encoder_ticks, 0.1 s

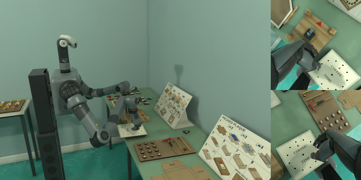R joints 20 32 -36 120 38 -102 126, 481 -77 114, -9 65 -76, 33 -70 -64, 26, tips 17 25 124, 25 68 125, 6 68 124, -14 68 121. L joints 22 37 -30 116 46 -103 126, 510 127 124, -7 -66 -75, -23 -72 66, 26, tips 17 -26 123, 25 -68 125, 6 -68 125, -15 -68 121. Torso joints 707. Base. Camera 93 -1359 830, 28 90 -32, 95 -30 -2
2272,2415,1634,3418,2478,887,3479,26,17,25,124,25,68,125,6,68,124,-14,68,121,2295,2465,1704,3372,2569,881,3478,26,17,-26,123,25,-68,125,6,-68,125,-15,-68,121,707,0,0,2048

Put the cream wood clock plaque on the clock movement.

2217,2384,1680,3436,2454,861,3618,26,17,26,124,25,68,125,6,68,124,-15,68,121,2287,2419,1695,3353,2547,899,3553,26,17,-25,124,25,-68,125,6,-68,125,-15,-68,121,706,0,0,2048
